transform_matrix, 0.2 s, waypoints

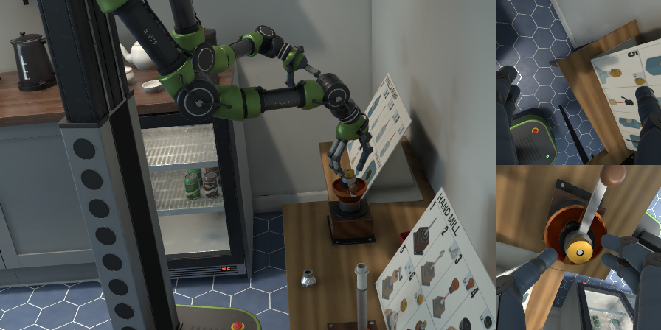R 566 24 198, -8 -8 -99, -79 -60 11, 48, tips 0 -32 146, 12 33 147, -12 33 147. L 394 571 228, 38 18 -91, 88 -37 30, 126, tips 0 75 145, 12 -74 147, -12 -74 147. Base. Camera 669 -1432 974, -23 86 -45, 97 20 -10
right matrix: 0.605 -0.792 -0.079 0.566 -0.796 -0.601 -0.077 0.024 0.014 0.109 -0.994 0.198; gripper: 0.048; thumb: 0.000 -0.032 0.146; index: 0.012 0.033 0.147; middle: -0.012 0.033 0.147
left matrix: 0.279 0.880 0.383 0.394 0.911 -0.369 0.184 0.571 0.303 0.298 -0.905 0.228; gripper: 0.126; thumb: 0.000 0.075 0.145; index: 0.012 -0.074 0.147; middle: -0.012 -0.074 0.147
base: 0.000 0.000 0.000

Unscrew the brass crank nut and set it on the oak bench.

right matrix: 0.592 -0.801 -0.083 0.566 -0.806 -0.589 -0.065 0.025 0.003 0.106 -0.994 0.192; gripper: 0.039; thumb: 0.000 -0.026 0.146; index: 0.012 0.028 0.147; middle: -0.012 0.028 0.147
left matrix: 0.279 0.880 0.383 0.393 0.911 -0.369 0.184 0.571 0.304 0.298 -0.905 0.228
